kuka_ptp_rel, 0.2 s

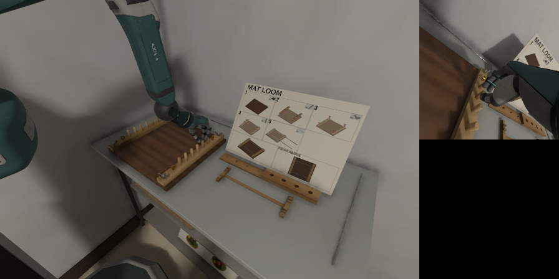R joints 0 62 111 -38 0, 600 17 88, 14 0 -99, 99 0 14, 12, tips 16 33 124, 24 61 125, 7 60 125. Torso joints 797. Base. Camera 194 -486 526, 55 61 -57, 73 -69 -4

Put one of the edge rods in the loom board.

PTP_REL {A1 0.05, A2 -1.33, A3 0.83, A4 0.51, A5 -0.03}
GRIP(12.0)
